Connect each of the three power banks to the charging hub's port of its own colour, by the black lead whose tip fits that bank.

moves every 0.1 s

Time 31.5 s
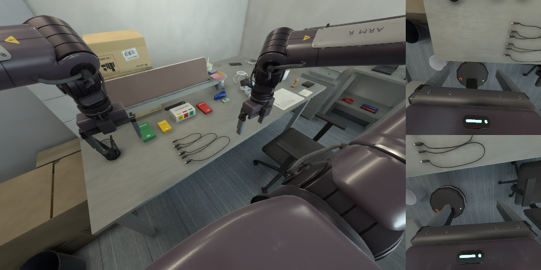C547 R551595352500600500584500554110e600505297 L435586324500600500584500555110e415508252

R500499498 L500499498
R500496498 L500497498
R500490498e498491503 L500491498e501493502
R500486499e498485503 L500486498e501486502
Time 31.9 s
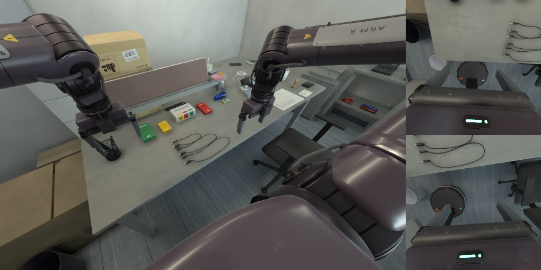C547 R551594352500600500584500555110e600506296 L436586323500600500584500555110e415509251

R500487498e499486504 L500487498e501487502
R500493498 L500493498
L499498499
hold
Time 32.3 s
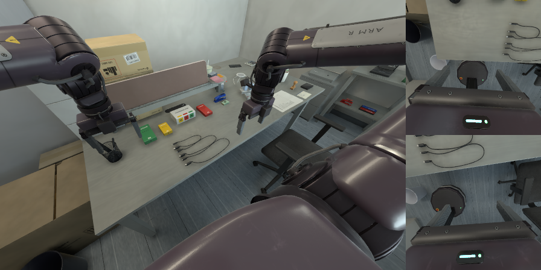C547 R551595352500600500584500555110e600505297 L435586324500600500584500555110e415508252

hold
hold
hold
R500500498
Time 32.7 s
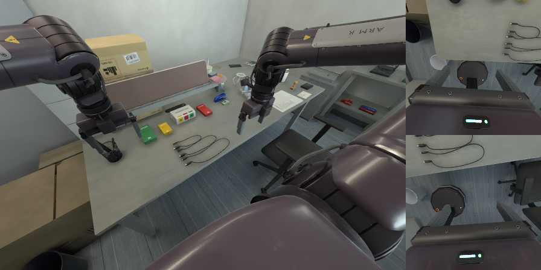C547 R551594352500600500584500555110e600505297 L435586324500600500584500555110e415508252

R500501498500501501500
R501504498500503503500
R502507499500504504500e510513502
R502509499500504505500e512518503
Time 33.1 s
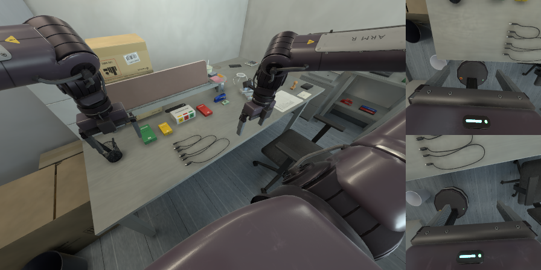C547 R552597352495600500586504551110e603509296 L435586324500600500584500555110e415508252

R500512498499505506500e514522503
R497516497498506508500e515527504
R493519496498505509500e514531505
R487522494497504509500e513536508
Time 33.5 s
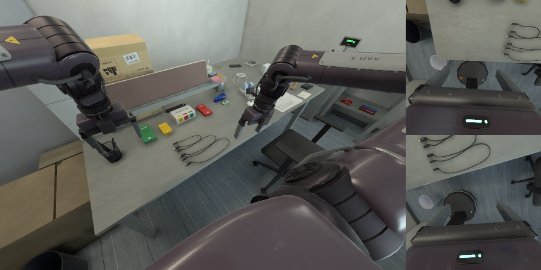C547 R550605351483598497588517544110e609520297 L435586324500600500584500555110e415508252

R481525493496504509500e510540512
R474526492496502509500e506543515
R466525490496500509500e502545518
R459524488496498508500e497545522
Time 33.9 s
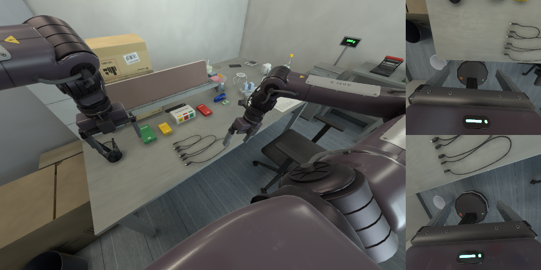C547 R537617348469595491586532540110e613538302 L435586324500600500584500555110e414508251

R453522486496495507500e488543527
R449519483497493506500e483541529
R446515481498491504500e476536531
R446511480500489503500e470528532
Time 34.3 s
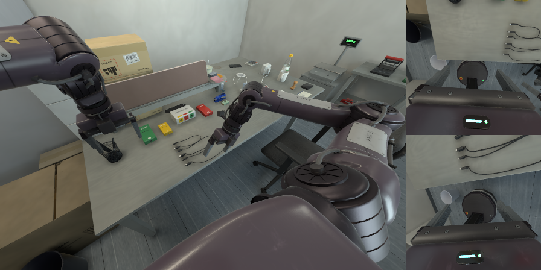C547 R514625340463591483578540548110e605555314 L435586323500600500584500555110e414508251

R447507480502488501500e465518533
R451506479503487499500e461513532
R456503481505486498500e459505530
R462502482507486497500e458498527
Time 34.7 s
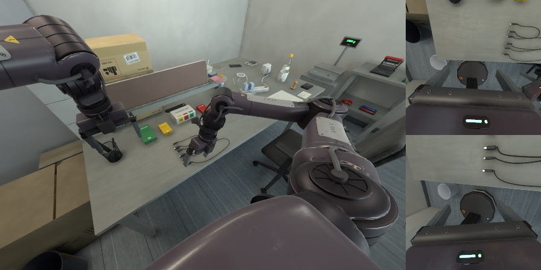C547 R494628332469593481567535566110e589560328 L436586323500600500584500555110e415507251

R468500485509487496500e459494523
R474500488510488495500e459488520
R479500492510489495500e463483516
R484499495511490495500e467482512
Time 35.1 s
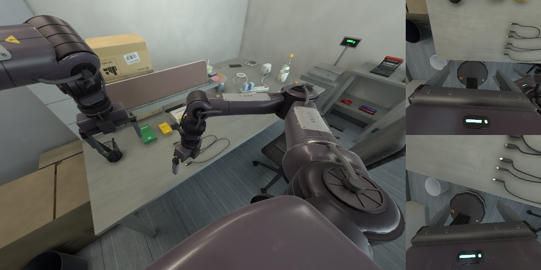C547 R483628328479597491555520581110e572555337 L436586323500600500584500555110e415507251

R488498498511491495500e468484510
R491498500509492495500e473486507
R494498501508494496500e479485504
R496498501507496497500e482487502
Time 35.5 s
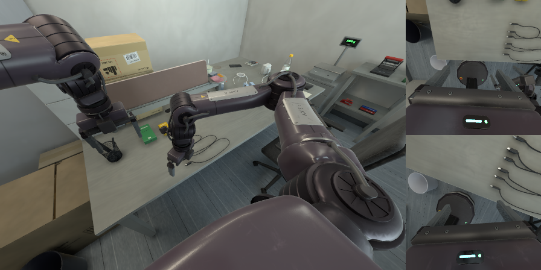C547 R479627329486599503547504588110e561548340 L436586323500600500584500555110e415507251

R497497501505497498500e486492501
R498498500503498499500
hold
hold
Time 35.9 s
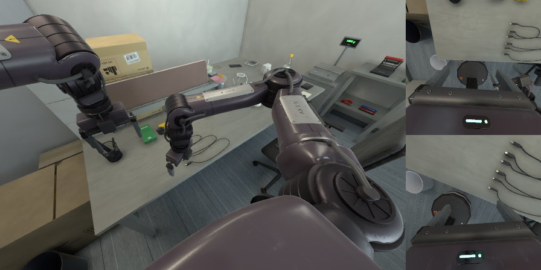C547 R479627329487599506545500589110e557546340 L436586323500600500584500555110e415507251

R500499499
hold
hold
hold
R500499498
hold
R500499498
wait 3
B503497500
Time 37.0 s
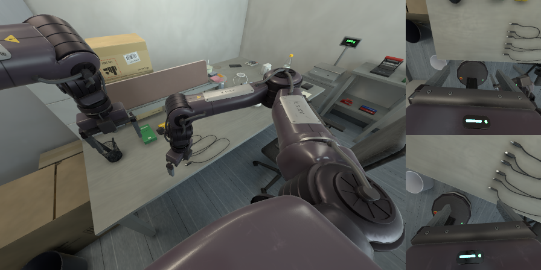C547 R479627329487599506545500589110e557546340 L436586323500600500584500555110e415507251

B508490501
B514482502
B521475502
B527469502
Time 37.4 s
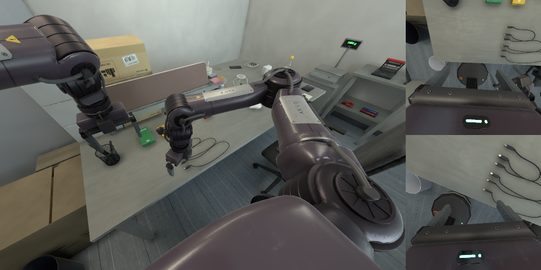C547 R479627330488599506545500589110e558546342 L436586324500600500584500555110e416508253

B531463503
B535458504
B538454504
B541451504
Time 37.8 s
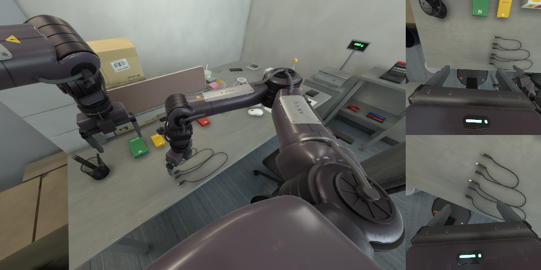C547 R479627329487599506545500589110e558546341 L436586324500600500584500555110e416508252

R501499499 B542450504
B543449505
B543449505
B542450504
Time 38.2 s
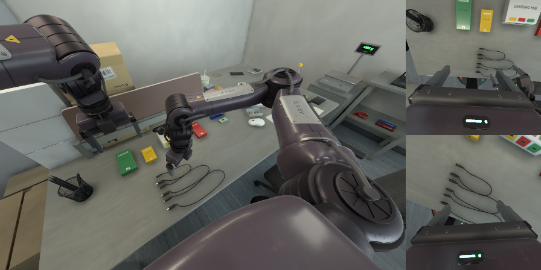C547 R479627329487599506545500589110e557546340 L436586323500600500584500555110e415507251

B539453504
B536456504
B533461503
B528466503
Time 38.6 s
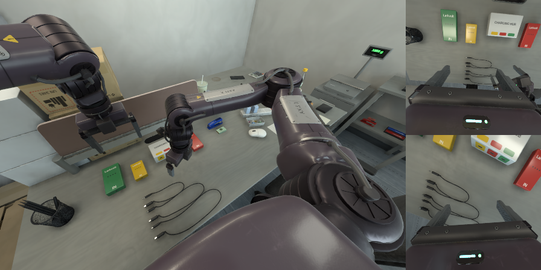C547 R478627328487599506545501589110e557546339 L436586323500600500584500555110e415507250

B523472503
B518479502
B512486501
B505493500
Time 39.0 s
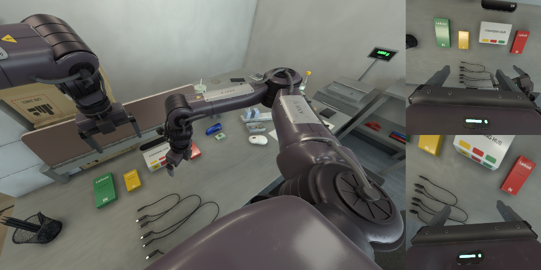C547 R478627328487599506545501589110e557546339 L436586323500600499584500555110e414507250

hold
hold
hold
hold
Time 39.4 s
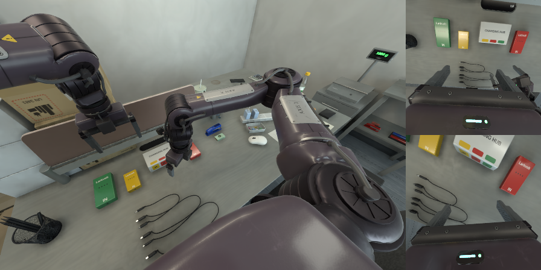C547 R479627329487599506545500589110e557546341 L436586323500600500584500555110e415507252

L501501501
R500500500
hold
hold
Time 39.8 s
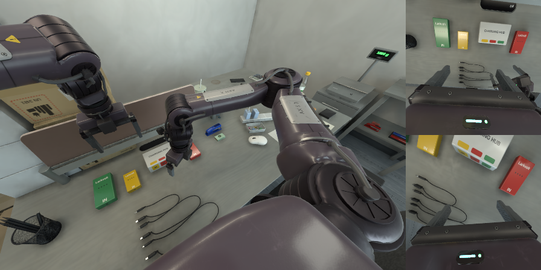C547 R479627329487599506545500589110e557546340 L436586323500600500584500555110e415507251

hold
R499516499e495500501 L496512490501500500500e494500495
R499535499e492506501 L492527481502500501500e484503488
R499547499e491517501 L488538474502500501500e475511486
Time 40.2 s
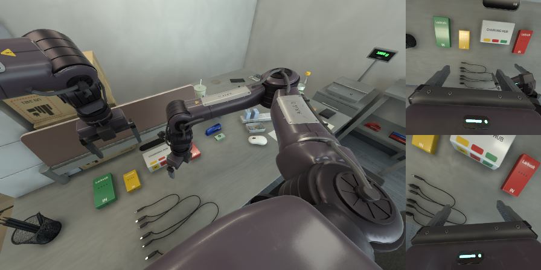C547 R478635329487599506545500589110e555547340 L434592320499600501584500554110e411507248

R499551499 L487544469502500501500e468521486
R499543499e494525500 L487548467503500501500
R500530499e496521499 L487548468503500502500
R501515499 L487547467502500502500
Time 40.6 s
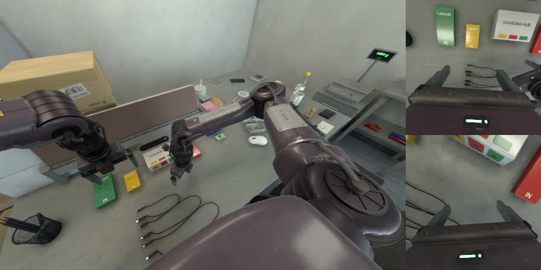C547 R478654329488599506545500589110e554557340 L429613306497600505584500554110e399517241

L488547467502500501500e475532485
L487548469503500501500e474539483
L487549472503500502500e477544484
L489551480503500502500e483551489
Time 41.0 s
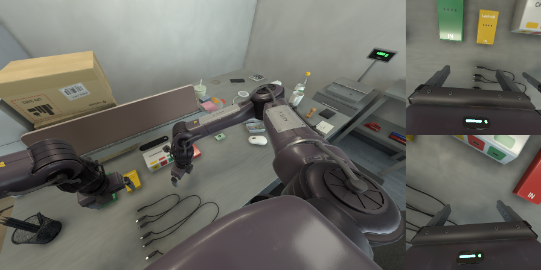C547 R478655329487599506545500589110e554557340 L423634293495600508584500554110e388533234

L491552489503500502500e490546495
L493543496
L496530500502500501500
L499515501
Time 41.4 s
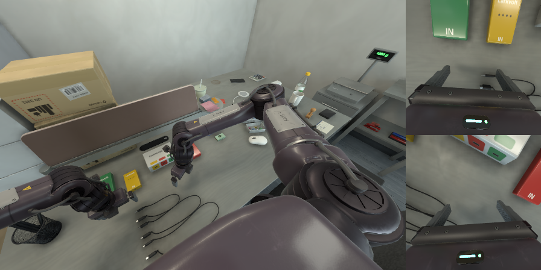C547 R478655329487599506545500589110e554557340 L420654291493599512584500554110e385547232

hold
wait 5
L501499499
hold
L501499500
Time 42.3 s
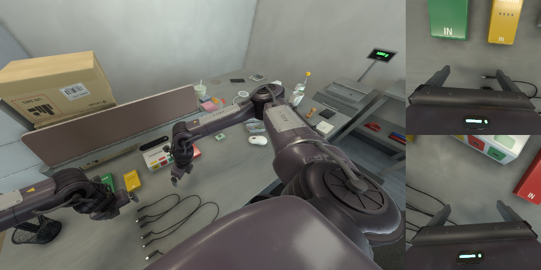C547 R478655329487599506545500589110e554557340 L420654291493599512584500554110e385548233

hold
hold
L501491500502507500491
L501482502505515499477
L500478505507521498500
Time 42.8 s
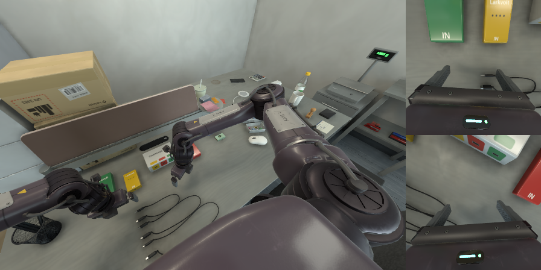C547 R478655329487599506545500589110e553557340 L420651292495599516589497545110e384546229

R499499498500499500486 L500478507508525498463e494490478
R490497491500493500500 L499480512508526498500e496491482
R479494481500486500465 L498484517508526498461e497495486
R469491473500479501500 L497490521509526498500e498499491
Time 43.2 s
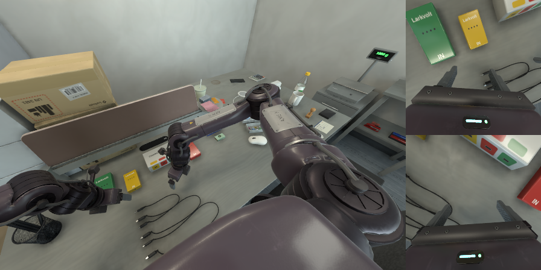C547 R473653325487599504535500594105e548557341 L419642297506596528599491507069e382542220

R463490469500475501460 L496493523509526498476e499499496
R460489466500474501462 L495496526509526498500e501500505
R461489466500473501460 L495498528509526498486
R461489466500473501469 L496500529509526498500
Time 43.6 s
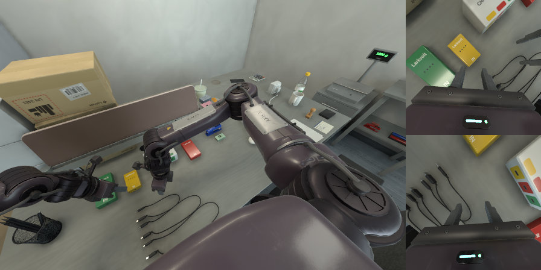C547 R457649311485599499496501600047e531555339 L417641309522591535594490466031e382543221

R462491466500473502471 L496500529508526498486
R464497468500473502500 L496499528508526498500
R467504471500475501500e462500482 L496500528509526498490
R475509477500480501500e469501484 L496500527509525499500e512504531
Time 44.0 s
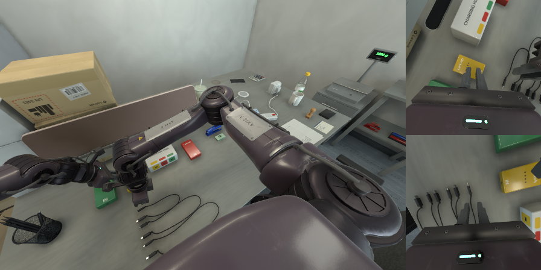C547 R440648297485599492456500590018e513554332 L415641322539586534572494431005e385545231

R484511485500486501500 L496499525508523499495e513501532
R494507492500493501500 L498498518506517499500
L500499510503510500500
L500499504502504500500
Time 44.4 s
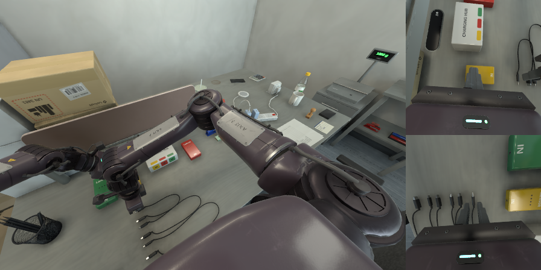C547 R436652292486599491445500583018e508555328 L414641330549582529552499414000e390545241

L500499500501501500500
hold
hold
L502499500
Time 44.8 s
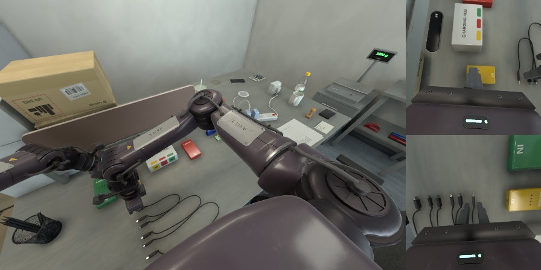C547 R436652292486599491445500583018e508555328 L413641330550582529551500414000e390545241

hold
hold
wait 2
R502499500 L502499499
hold
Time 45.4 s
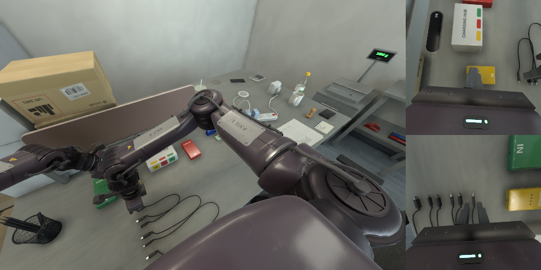C547 R436652293486599491445500584018e508555328 L414641330549582529551500414000e390545241

hold
hold
R501510500
R501520499
R501522499499500500500
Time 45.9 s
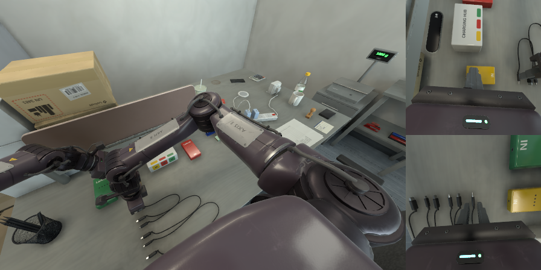C547 R436656292486599491445500583018e508558328 L413641330549582529551500414000e390545241

R501518500
R502515500
R502513500
R501508499
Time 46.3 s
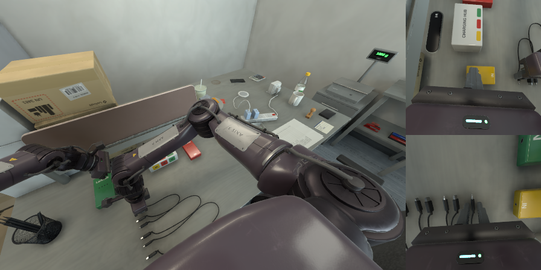C547 R436663293486598490445501584018e507562327 L414641330549582529551500414000e390545241

hold
hold
R502499499500500500482
hold
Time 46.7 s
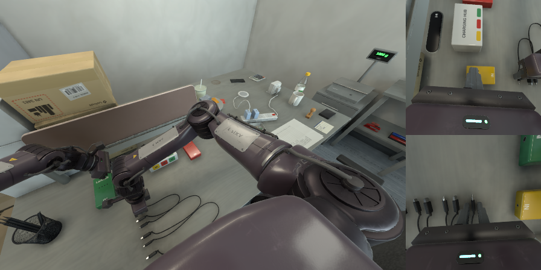C547 R436664292486599490445501584018e507563326 L413641330549582529551500414000e390545241

hold
R501499500
hold
hold
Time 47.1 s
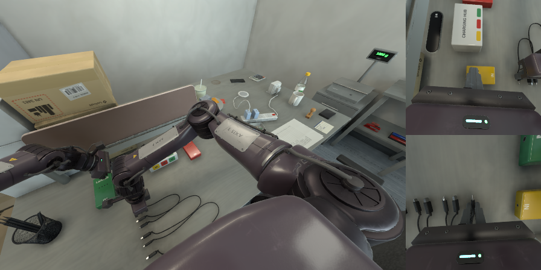C547 R436664292486598490445501584007e507563326 L414641330549582529551500414000e390545241

R501496500500507501500
R501493500500515501500
R501491501500520500500
R501489501500524500500e499499500
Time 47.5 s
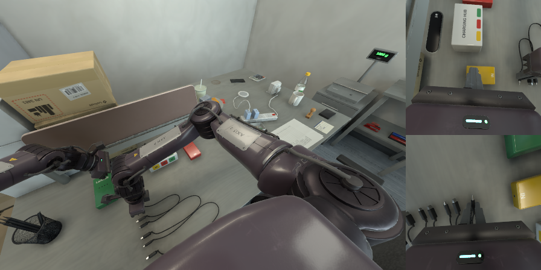C547 R436661293483598494467500594007e509564327 L414641330549582529551500414000e390545241

R500489501500525500500e500501500
R500490501500525500500e499503499
R499493503500526500500
R497496504500526500500
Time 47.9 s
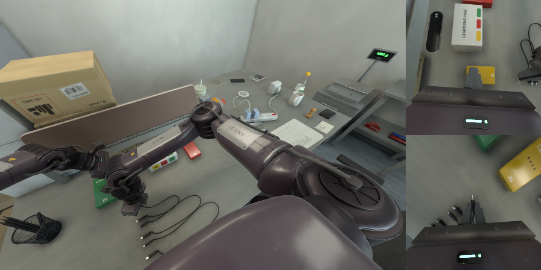C547 R435657294482598501506500600007e509564327 L413641330549582529551500414000e390545241

R496500506500525499500
R495503508500525500500
R495504508500526500500
R496504508501526500500
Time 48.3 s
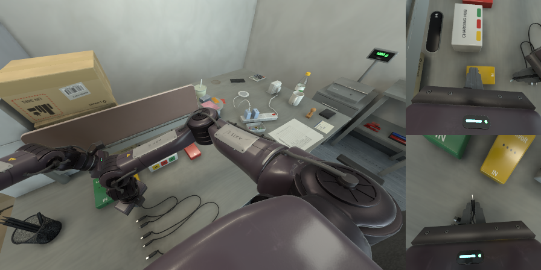C547 R432659297485599507544500590007e507568325 L413641330549582529551500414000e390545241

R495504508501525500500
R495504509500525500500e491505491
R497504509500525500500e492504492
R497503508500523501500 L501502500
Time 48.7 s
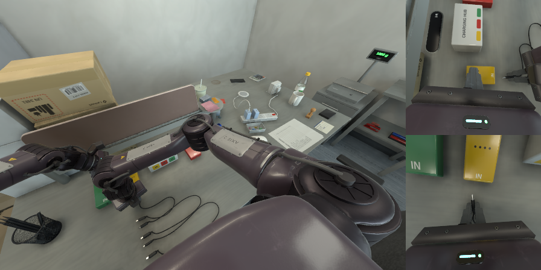C547 R430661301489599513574500567007e503571321 L414641330549582529551500414000e390545241

R498502506500518501500 L501513499
R499501504500512500500 L502525499
R499501504500506500500 L502528500
R499500504 L501523500
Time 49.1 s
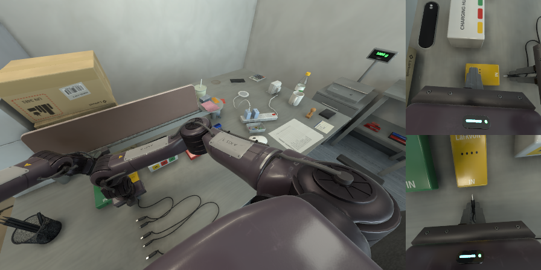C547 R429662304490599514584500555007e502572319 L414651330550582529551500414000e391551243

R500499502 L501512500
L501503499
hold
R501499500
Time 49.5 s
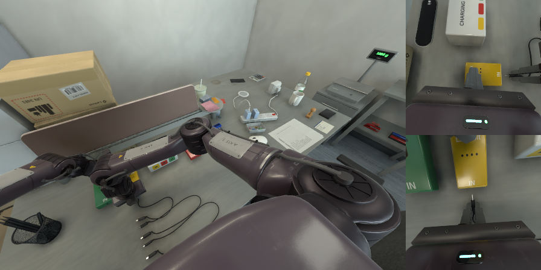C547 R429662304490599514584500555007e502572319 L414654330550582529551500414000e392553244

hold
hold
hold
R500499502 L501504500
R500499505 L501508501
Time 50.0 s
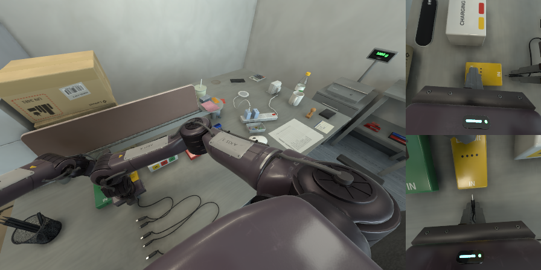C547 R428662305490598514584500555007e501572319 L413654331549582529551500414000e392554244

R500499504 L501510500
R500499503 L501509499
L501512498
L501515497
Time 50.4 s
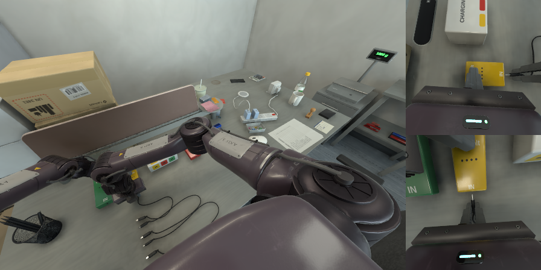C547 R428661307490598514584500555007e501572320 L413657332550581530551501414000e392556246

R500500501500500499500 L501516497498500501500
hold
hold
hold
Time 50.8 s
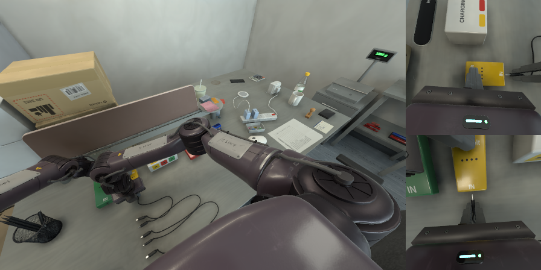C547 R427661307491599514584500555007e500572320 L412656332550581530550501414000e392556247

hold
hold
R500500501
R500500502
hold
R500500501
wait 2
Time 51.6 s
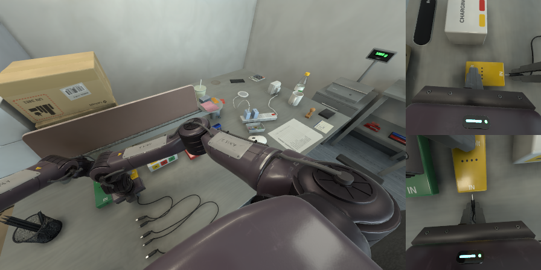C547 R427661307491599514584500555007e500572320 L412656332551581530550500414000e392556247

R499501504
R498501506500500501500
R497500507
R497500507
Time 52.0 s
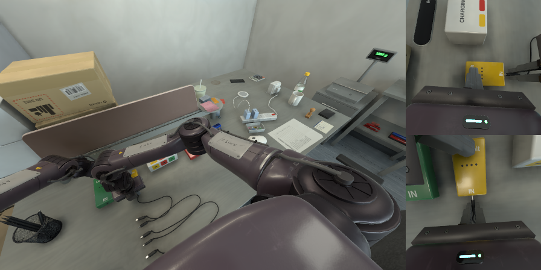C547 R426662309490598515584500555007e500572320 L412656332551581530550500414000e392556247

R496500507 L502516496
R496500507 L502517495
R496500508 L503517495
R495500508 L504517494
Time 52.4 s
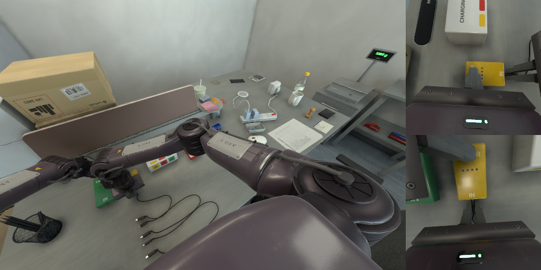C547 R424662311491599514583500555007e499572319 L412656332550581531550502414000e391556247

R495500510 L504518493
R495500510 L505518492
R495500509
hold
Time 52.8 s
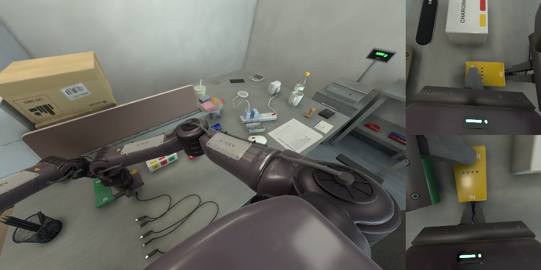C547 R424662312492599513583500555007e498572319 L412656333549581532551503414000e391556246

hold
hold
R498500505501500501500 L504511495498500500500
R500500502500500500510 L502506498499500500500
R500500501 L502505499499500500500
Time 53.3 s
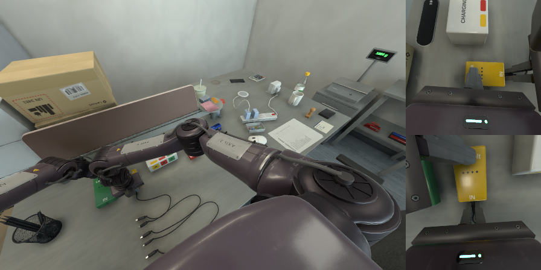C547 R424661312492599513584500555007e498571318 L412656332549581532551503414000e391556245

L502505498
hold
hold
hold
